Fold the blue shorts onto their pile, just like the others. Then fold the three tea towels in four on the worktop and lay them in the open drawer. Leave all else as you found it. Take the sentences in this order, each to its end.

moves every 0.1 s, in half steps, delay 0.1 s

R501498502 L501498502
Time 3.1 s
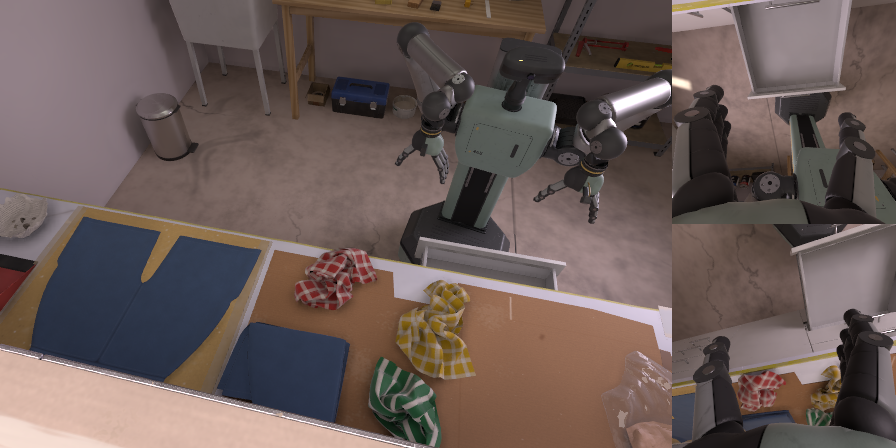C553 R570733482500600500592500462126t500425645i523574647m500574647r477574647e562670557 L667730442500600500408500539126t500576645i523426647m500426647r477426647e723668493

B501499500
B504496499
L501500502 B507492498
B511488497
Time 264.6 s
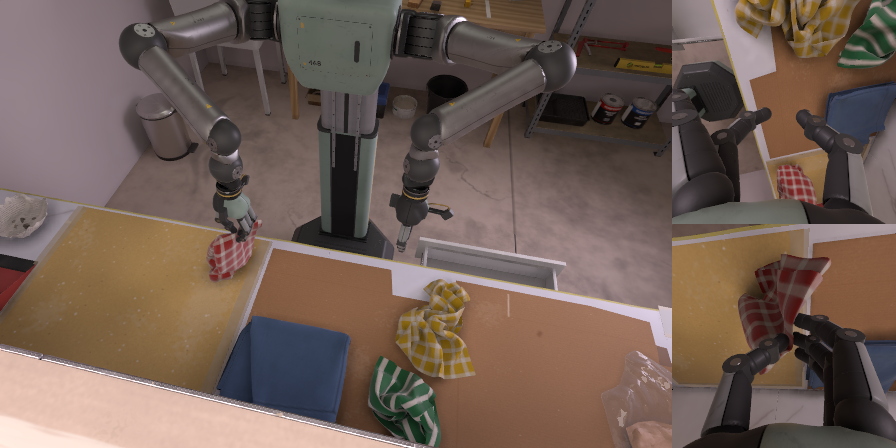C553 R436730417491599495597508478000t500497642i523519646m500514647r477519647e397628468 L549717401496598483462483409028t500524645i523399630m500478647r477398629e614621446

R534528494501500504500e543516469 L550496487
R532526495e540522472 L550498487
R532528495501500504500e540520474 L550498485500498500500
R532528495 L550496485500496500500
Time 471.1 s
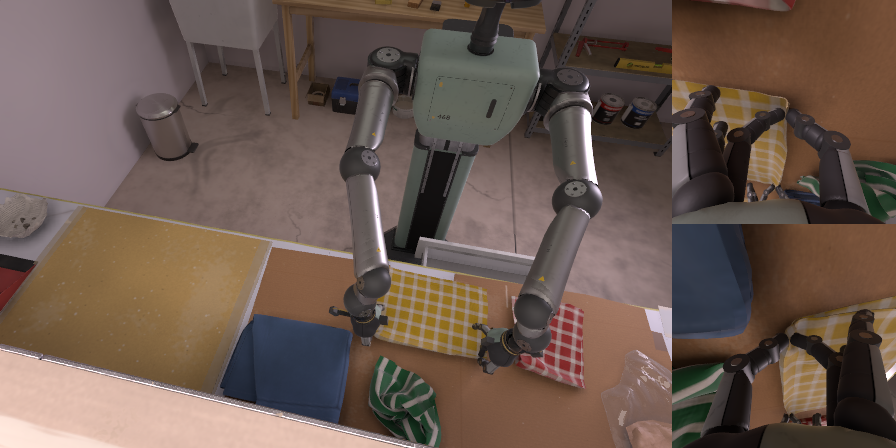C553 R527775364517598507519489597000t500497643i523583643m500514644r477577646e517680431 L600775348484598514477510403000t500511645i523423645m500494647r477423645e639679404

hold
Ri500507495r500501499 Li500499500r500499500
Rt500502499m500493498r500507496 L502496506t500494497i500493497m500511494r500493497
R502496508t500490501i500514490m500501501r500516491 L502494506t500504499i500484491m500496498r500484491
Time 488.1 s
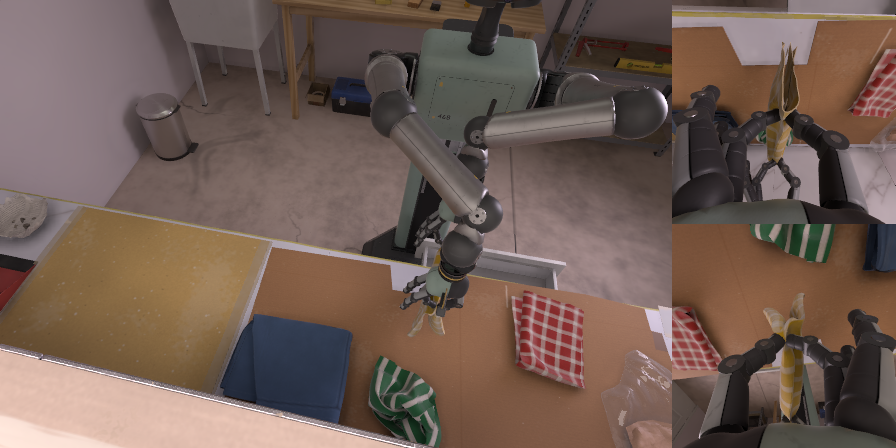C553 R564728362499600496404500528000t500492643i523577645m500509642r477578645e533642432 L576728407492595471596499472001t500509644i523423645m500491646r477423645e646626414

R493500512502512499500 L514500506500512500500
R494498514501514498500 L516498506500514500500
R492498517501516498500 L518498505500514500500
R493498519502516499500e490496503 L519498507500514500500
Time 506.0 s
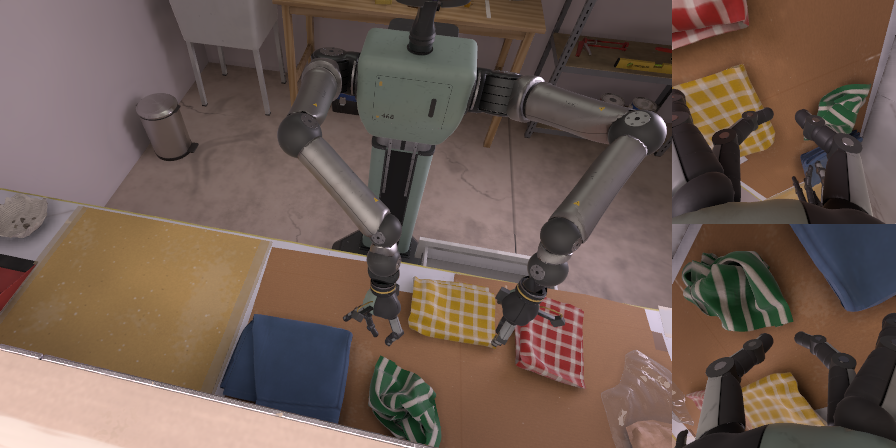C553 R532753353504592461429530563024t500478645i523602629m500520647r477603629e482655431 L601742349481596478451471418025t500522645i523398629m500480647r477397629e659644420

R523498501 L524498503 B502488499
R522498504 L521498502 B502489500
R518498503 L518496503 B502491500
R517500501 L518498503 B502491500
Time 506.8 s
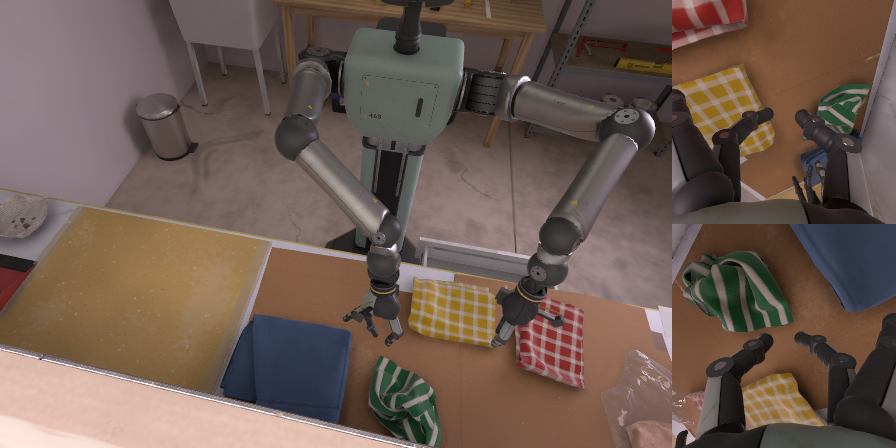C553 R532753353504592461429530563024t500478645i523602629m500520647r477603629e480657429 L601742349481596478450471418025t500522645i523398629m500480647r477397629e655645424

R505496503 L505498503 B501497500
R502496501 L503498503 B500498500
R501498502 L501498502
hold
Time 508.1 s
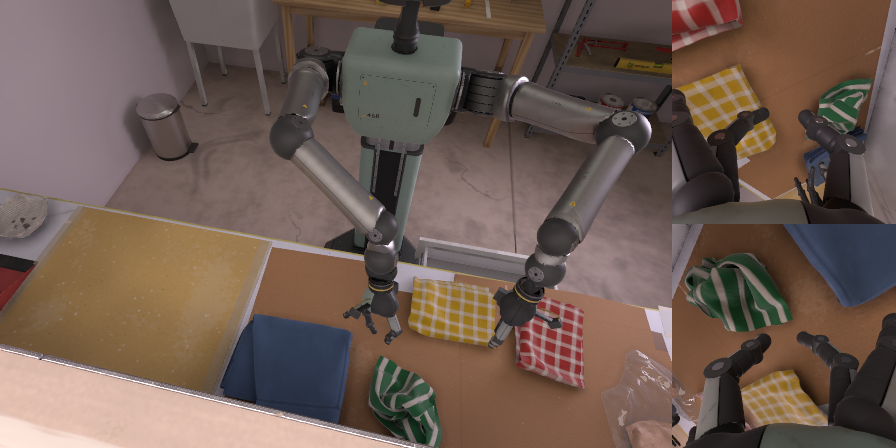C553 R531752354506592461433533567030t500475645i523602629m500523647r477603629e477656430 L599742348481596478446471421034t500527645i523398629m500475647r477397629e654647423

R486488517501514489500 L479498498496516495500e483512484
R485488519500516487500 L477500499498516494500e482516482
R483486522502520485500 L476502497496518495500e480516481
R483484522502520485500 L474504495496520495500e478512481
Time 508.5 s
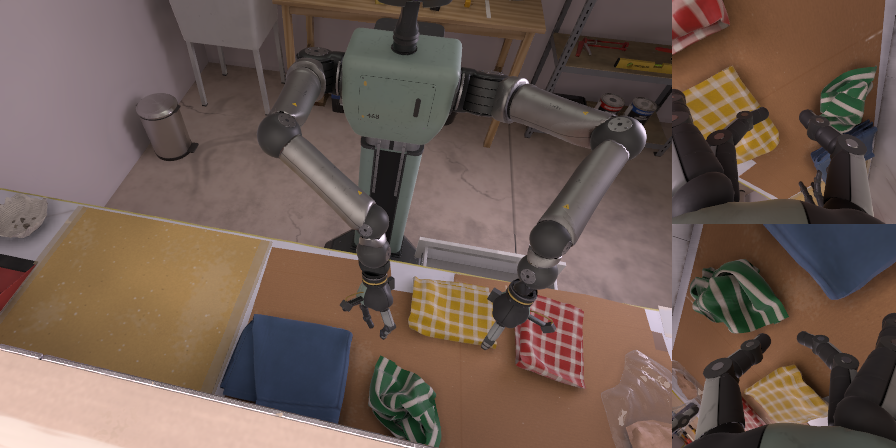C553 R529750357509591461444538574030t500475645i523602629m500523647r477603629e469656431 L595742348482596478436472428036t500527645i523398629m500474647r477397629e652649420

R481486522502520485500 L474504495496522493500e472502481
R483486520501522483500 L472504496496522493500
R483488520503522482500 L472502496496522493500
R485488519501522483500 L472506496496522493500
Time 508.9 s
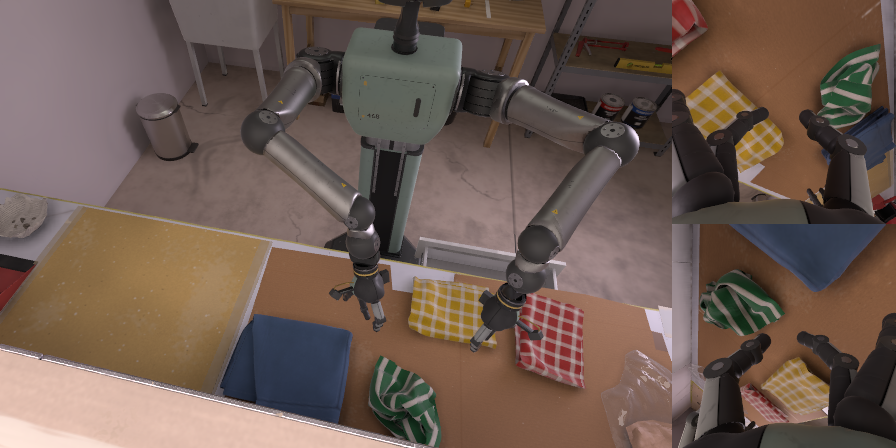C553 R525747361514591460461542582030t500475645i523602629m500523647r477603629e460656434 L590744346483596478424473440036t500527645i523398629m500474647r477397629e647650417

R485488519501522483500 L474506495494522493500
R487490519501520483500 L474506495494522493500
R488492516501520483500 L474506495496522495500
R487494514501522483500 L474508497496522495500
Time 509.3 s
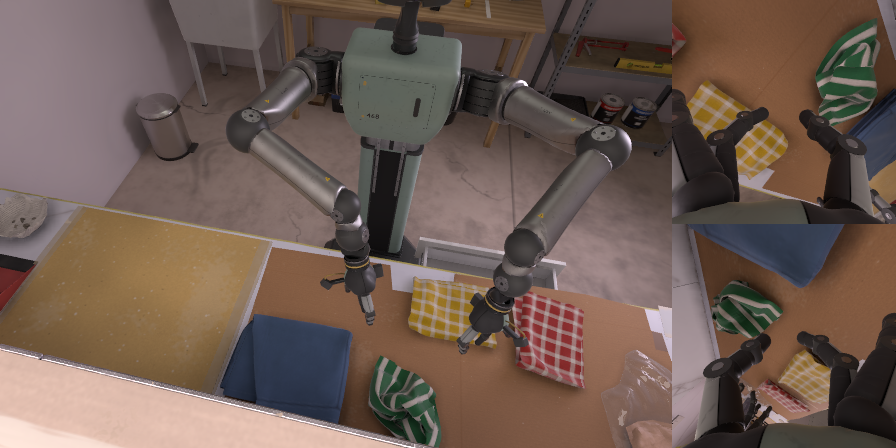C553 R522745365519589458481545587030t500475645i523602629m500523647r477603629e451658437 L584746344485596477414476455036t500527645i523398629m500474647r477397629e641649414

R489496514503522482500 L474508495496522493500
R491498513504522484500 L474508495496522493500
R491498511504522484500 L472508496496522493500
R491498511504520484500 L476508497496522493500
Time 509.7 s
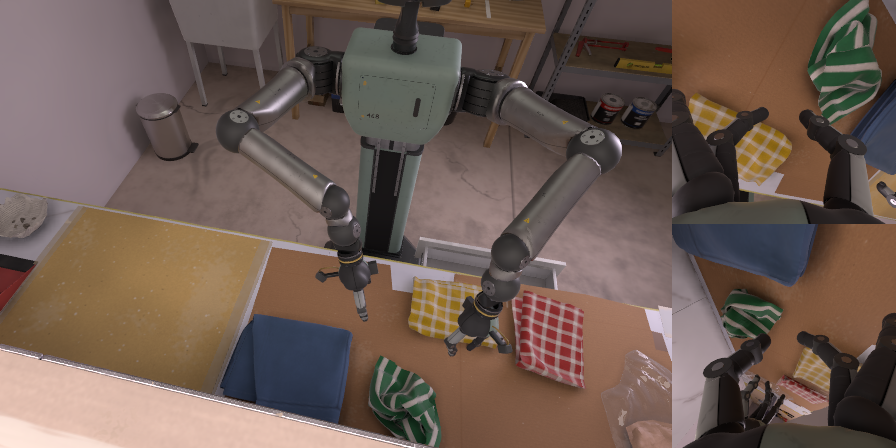C553 R520744367523587457502544590030t500475645i523602629m500523647r477603629e445661440 L578748343485596477407479471036t500527645i523398629m500474647r477397629e635650411

R493498510504520484500 L474508497494522493500
R493498510504522484500 L474508495494522493500e473516487
R493500510506522484500 L476508495496522495500e473518487
R495498510505522482500 L476512497498522494500e469512488
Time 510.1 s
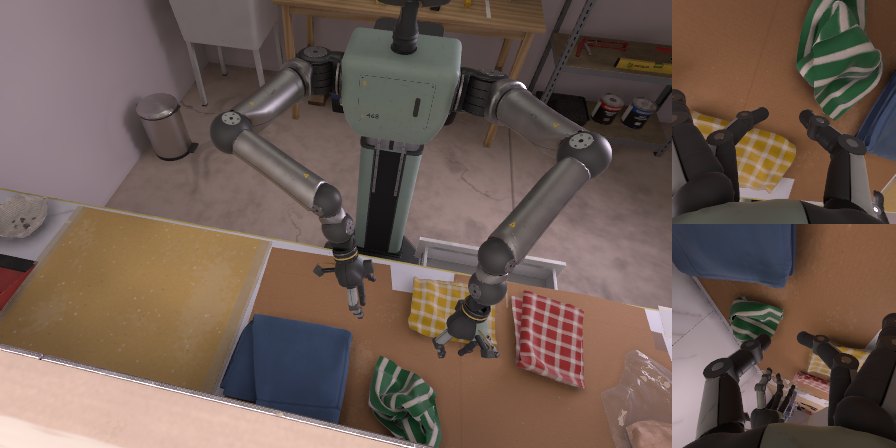C553 R518744369527585455524539589030t500475645i523602629m500523647r477603629e439665443 L572750341486596476402484490036t500527645i523398629m500474647r477397629e629651409

R495498510503522482500 L474512497496522493500e465510487
R493500510504520484500 L474512497496522493500
R493498510504520484500 L474514495496522493500
R495498510504522484500 L476514497496522493500
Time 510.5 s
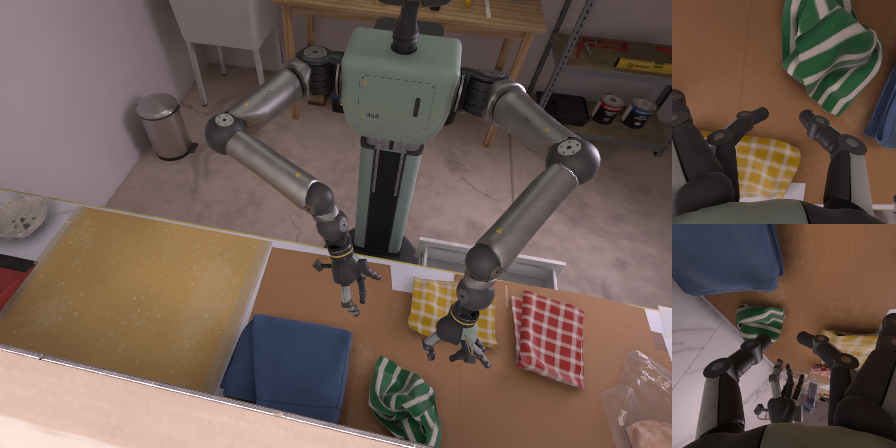C553 R517744370530583454541533585030t500475645i523602629m500523647r477603629e435667446 L567753340487596476401488505036t500527645i523398629m500474647r477397629e624652407

R495500510506522484500 L478516496498522494500
R496498507506522484500 L478516496498522494500e468520491
R496498507504522484500 L476518497496522493500e470530490
R496500507504520484500 L476518497496522493500e469522493
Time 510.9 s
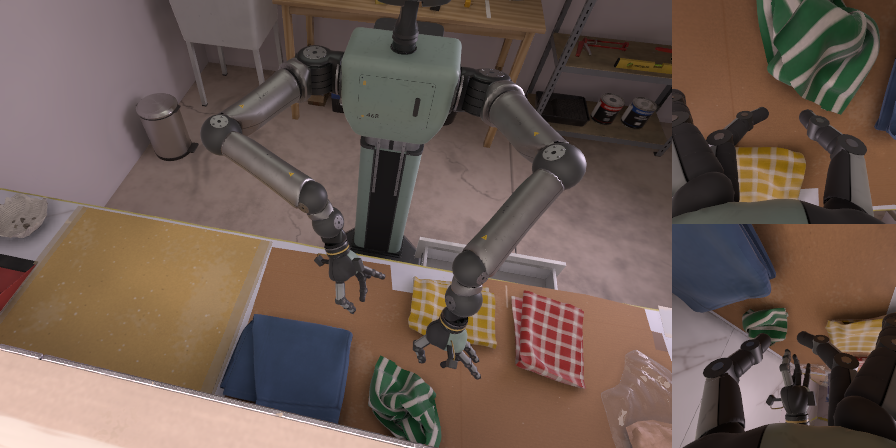C553 R516744372532581452558523578030t500475645i523602629m500523647r477603629e432671448 L562757338488597477403493522036t500527645i523398629m500474647r477397629e617655405

R496498507504520484500 L478520496496522493500
R497498505504522484500 L478518496496520495500
R499498504504520486500 L479518498496520495500
R499498504505516488500 L482516497496518495500
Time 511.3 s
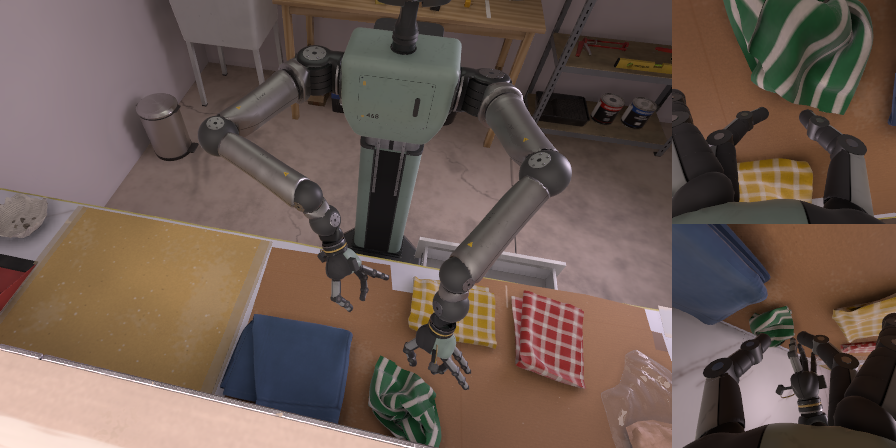C553 R515744373534579449572513568030t500475645i523602629m500523647r477603629e429674451 L556762337489596476408499538036t500527645i523398629m500474647r477397629e611658404

R499498504503514489500 L485514498498516494500
R499500504501514489500e497506505 L487512500499514496500
R499500504502512491500 L487510500497512497500
R501498504502510493500 L492510500497508497500
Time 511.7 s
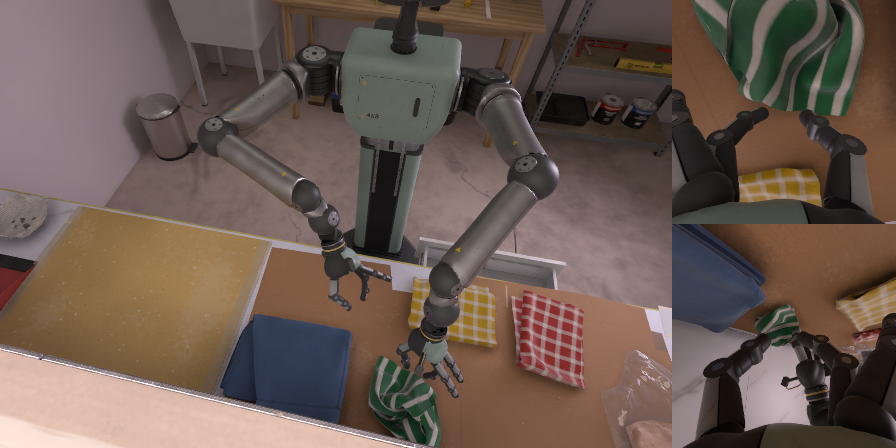C553 R515744373534577447581505559030t500475645i523602629m500523647r477603629e428676452 L553765336490597476413503550036t500527645i523398629m500474647r477397629e606660403

R502498501503506495500 L494508502499506498500
R501498502501504496500 L496504501500506500500
L498500501
R501498504500502500500
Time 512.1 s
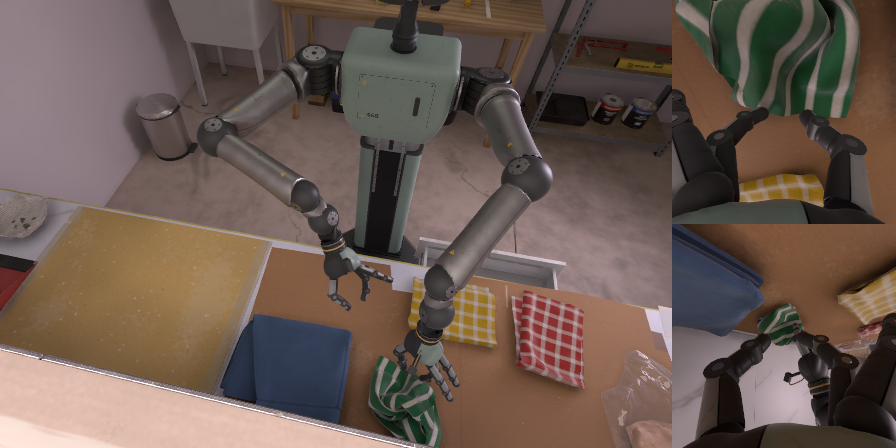C553 R515744373535577446584500554030t500475645i523602629m500523647r477603629e427676453 L551768336490597476416505555036t500527645i523398629m500474647r477397629e603661403

hold
hold
hold
hold
L500502500
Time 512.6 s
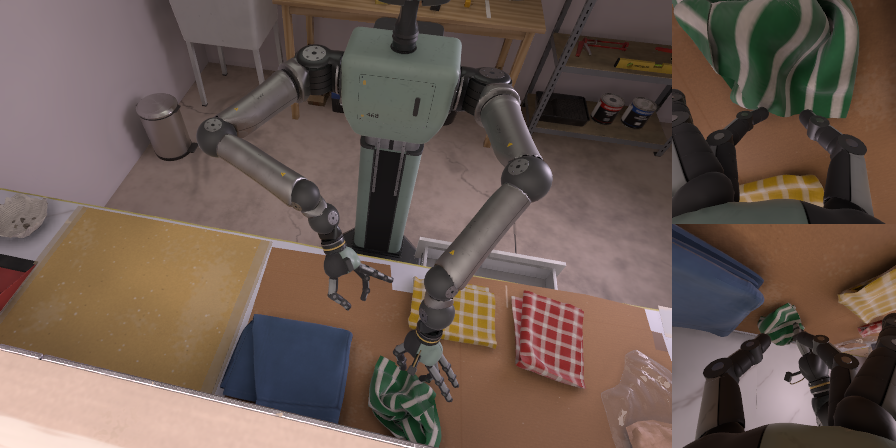C553 R515744373534577446584500554030t500475645i523602629m500523647r477603629e427676453 L551768335490596476417505555036t500527645i523398629m500474647r477397629e603661403

L499508498
L499514498
L499518496
L501518496
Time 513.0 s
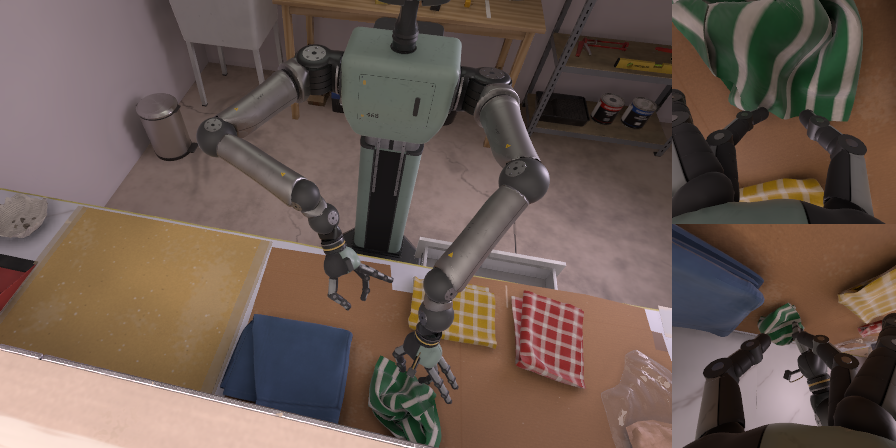C553 R515744373534577446584500554030t500475645i523602629m500523647r477603629e427676453 L551770334490596476417505555036t500527645i523398629m500474647r477397629e601664403

L499518498
L499518498
L500518500
L500514500
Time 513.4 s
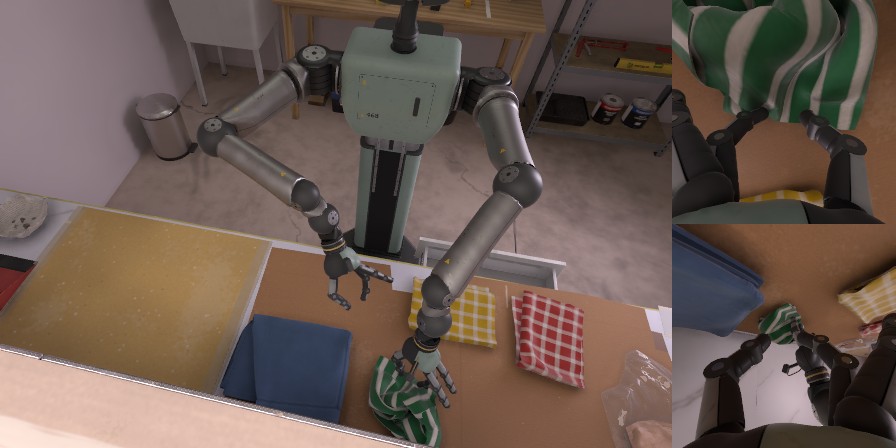C553 R515744373534577446584500554030t500475645i523602629m500523647r477603629e427676453 L550774333490596476417505555036t500527645i523398629m500474647r477397629e600667403

L501512502
hold
hold
L501504502499500498500
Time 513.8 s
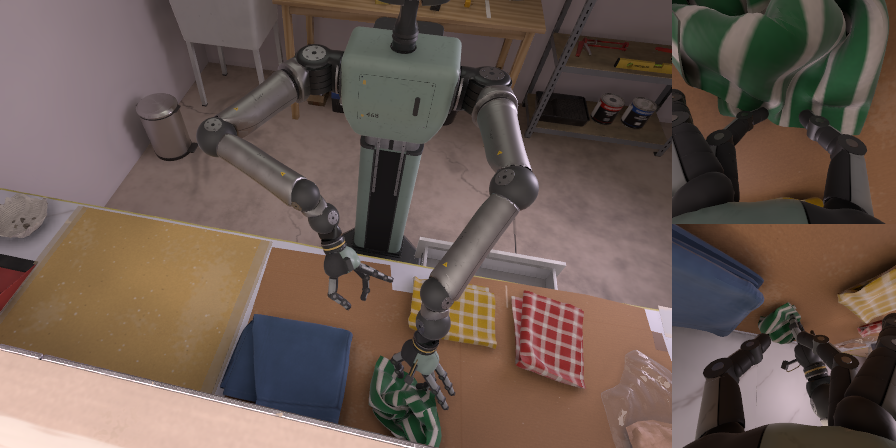C553 R515744373534577446584500554030t500475645i523602629m500523647r477603629e427676453 L550776333489596476417505555035t500527645i523398629m500474647r477397629e599668403

Lt500501500
hold
L503504503t500500501m500502500
Lt500496501m500505500
hold
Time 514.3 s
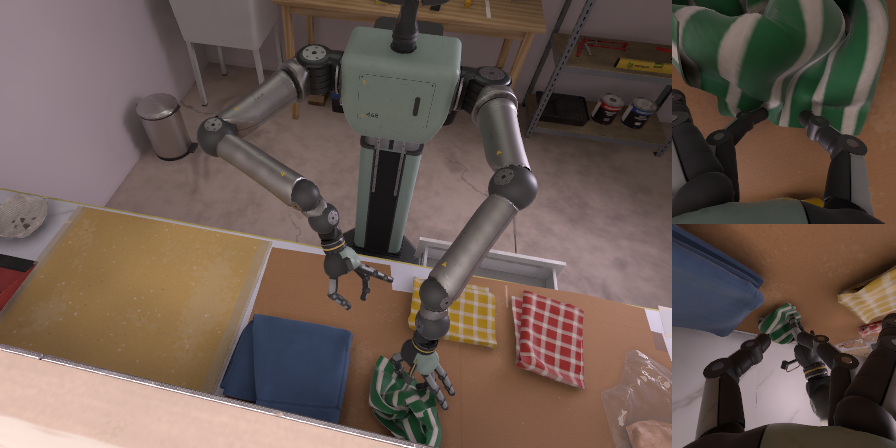C553 R515744373534577446584500554030t500475645i523602629m500523647r477603629e428676453 L550776333490596476417505555034t500526645i523398629m500475647r477397629e599668403

Lt500496500m500505500
Lt500495500m500505500
Lt500495500m500505500
Lt500495500m500505500
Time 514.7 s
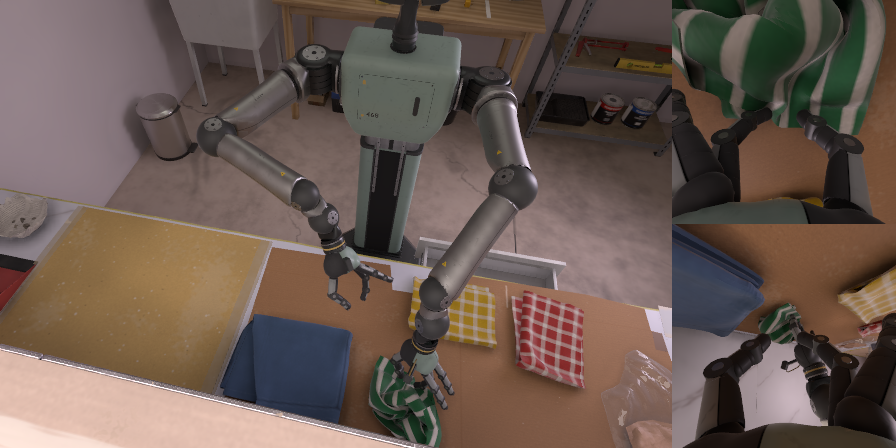C553 R515744373534577446584500554030t500475645i523602629m500523647r477603629e428676453 L550776333489596476417505555026t500523645i523398629m500480647r477397629e599668403

Lt500495500m500505500
Lt500495500m500505500
Lt500495500m500506500
Lt500495500m500506500
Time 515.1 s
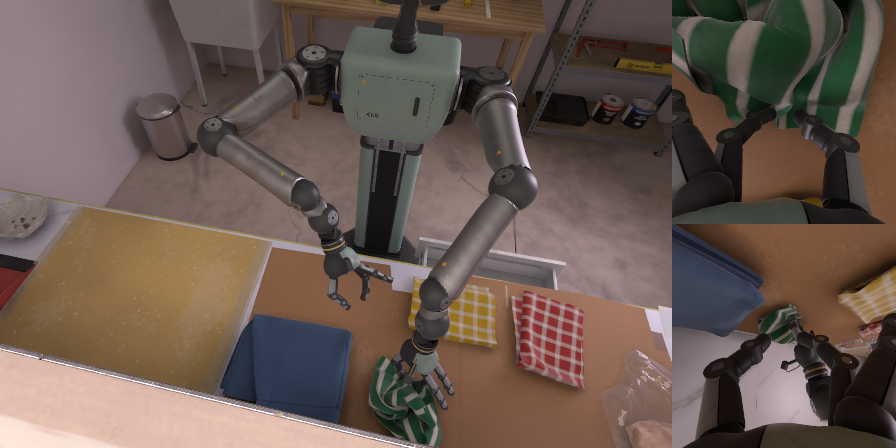C553 R515744373534577446584500554030t500475645i523602629m500523647r477603629e428676453 L550776333489596476417505555017t500519645i523398629m500485647r477397629e599668403

Lt500495500m500506500
Lt500494499m500507499
Lt500494500m500508499
Lt500498499m500508498
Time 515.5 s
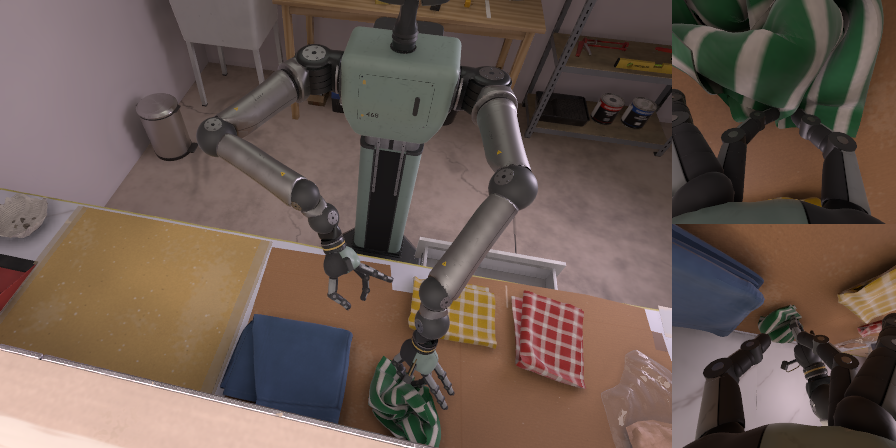C553 R515744373534577446584500554030t500475645i523602629m500523647r477603629e428676453 L550776333489596476417505555012t500517646i523398629m500488648r477397629e599668403

Lt500494498m500510496r500500501
Lt500484493i500505504m500523488r500504504
Lt500477489i500506505m500531480r500506505
Lt500477488i500506505m500531479r500508506
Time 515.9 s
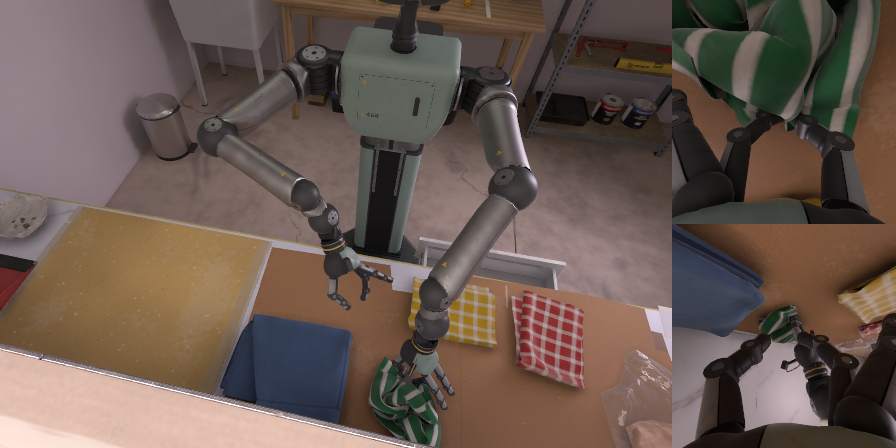C553 R515744373534577446584500554030t500475645i523602629m500523647r477603629e428676453 L550776333490596476417505555000t500513644i523401632m500496645r477400632e599668403

Li500506505r500507505
Li500506505r500507505
Li500507505r500507504
Li500507504r500507504
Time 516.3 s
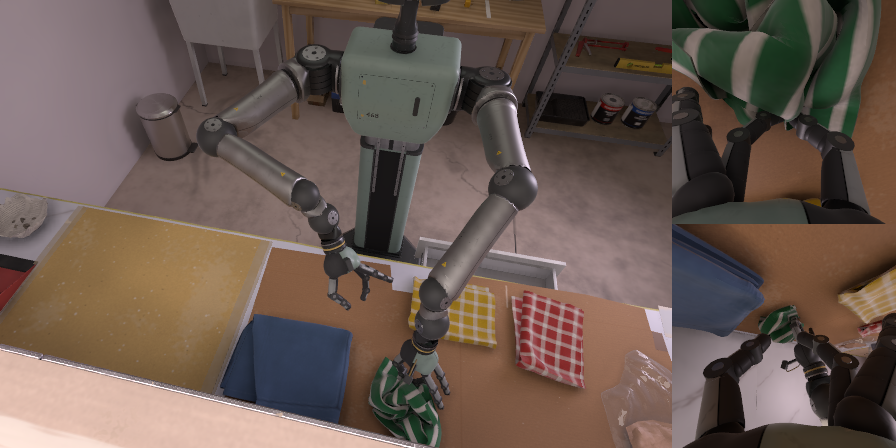C553 R515744373534577446584500554030t500475645i523602629m500523647r477603629e428676453 L550776333490596476417505555000t500513644i523407637m500496645r477408637e599668403

Li500507504r500507504
Li500507504r500507504
Li500507504r500506503
Li500506503r500506503
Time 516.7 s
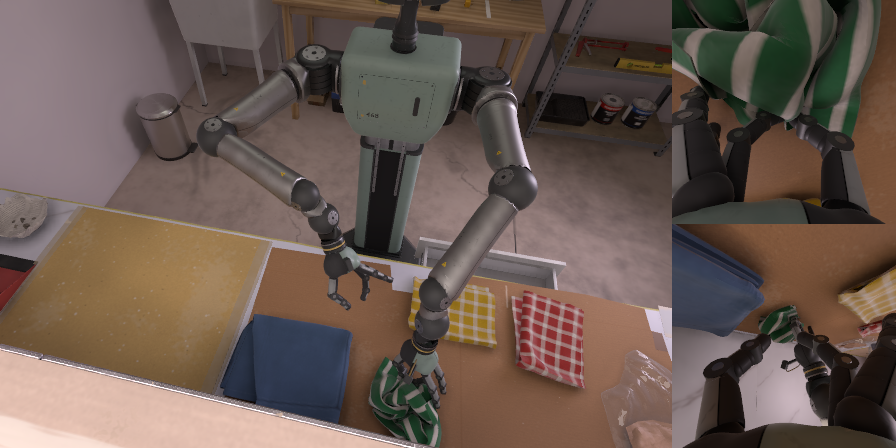C553 R515744373534577446584500554030t500475645i523602629m500523647r477603629e427676453 L550776333490596476417505555000t500513644i523415642m500496645r477416642e598668403

Lr500505503
Li500503501
Li500503501r500502501
hold
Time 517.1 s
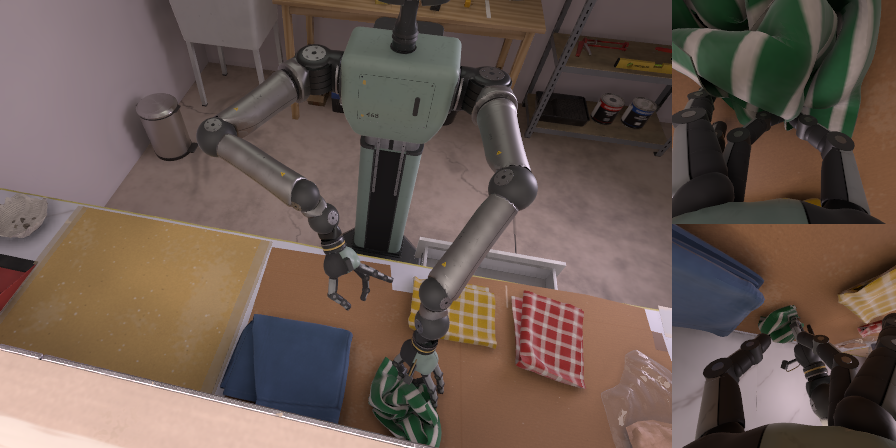C553 R515744373534577446584500554030t500475645i523602629m500523647r477603629e427676453 L550776333490596476417505555000t500513644i523422645m500496645r477422645e598668403

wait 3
L505492503
L505480503
L504462501t500480490m500528482
L505450503t500485494i500502501m500520489r500502501
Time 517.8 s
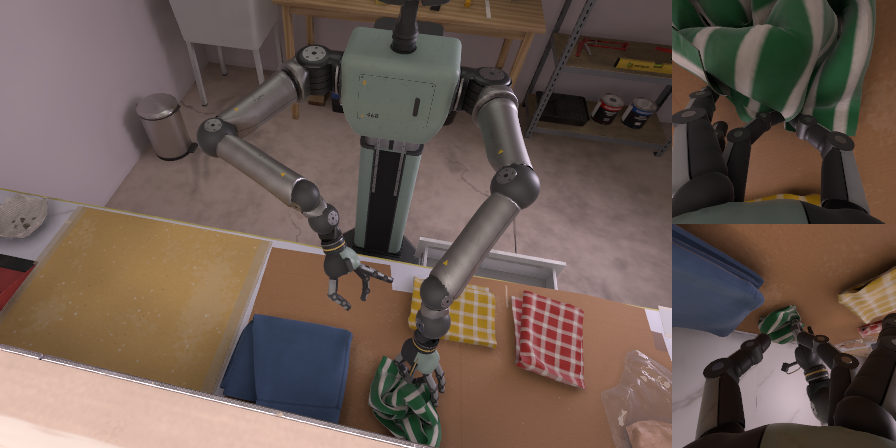C553 R515744373534577446584500554030t500475645i523602629m500523647r477603629e428676453 L550774333490596476417505555000t500513644i523422645m500496645r477422645e599667403

L506442505500500506500t500490496m500514493
L510442507499500511500i500501501r500501500
L518444505497500511500
L521446506498500513500i500499500r500499499
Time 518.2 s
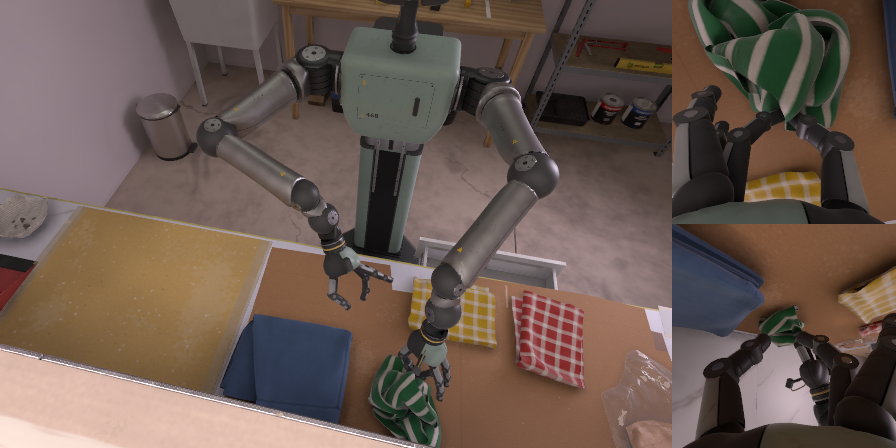C553 R515744373534577446584500554030t500475645i523602629m500523647r477603629e427676453 L552762334485596475416502555000t500513644i523424646m500496645r477424646e606659403

L525446507498500513500
L530446510500500513500
L534448511500500513500r500499500
L537450512498500513500
